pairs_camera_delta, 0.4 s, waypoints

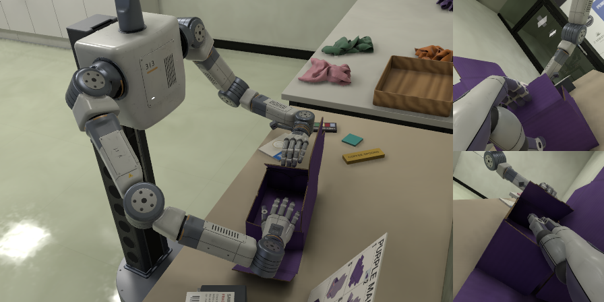R 135 241 1303, 11 41 91, 30 -88 36, 30, tips 56 104 74, 27 144 97, 4 153 102, -18 145 97, -39 121 88. L 192 49 1433, -21 94 -28, 23 32 92, 61, tips 15 -9 124, 22 -85 125, 4 -85 125, -13 -85 122, -27 -88 109. Base. Camera 964, -7 -82 -57

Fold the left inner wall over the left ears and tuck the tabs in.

R: position x=-3 y=+8 z=+7 rotation rx=+0.8 ry=+0.0 rz=+0.3 grip=+1 thumb thumb_x=+2 thumb_y=-1 thumb_z=+1 index index_x=+0 index_y=+0 index_z=+0 middle middle_x=+0 middle_y=+0 middle_z=-1 ring ring_x=+0 ring_y=+0 ring_z=+0 little little_x=+0 little_y=+2 little_z=-3 | L: position x=-5 y=+15 z=-13 rotation rx=+15.2 ry=+2.0 rz=-4.4 grip=-9 thumb thumb_x=+1 thumb_y=-10 thumb_z=+0 index index_x=-1 index_y=+6 index_z=+0 middle middle_x=+0 middle_y=+2 middle_z=+0 ring ring_x=+0 ring_y=+3 ring_z=+0 little little_x=+0 little_y=+3 little_z=+0 | base forward=+0 left=+0 turn_left=+0.0
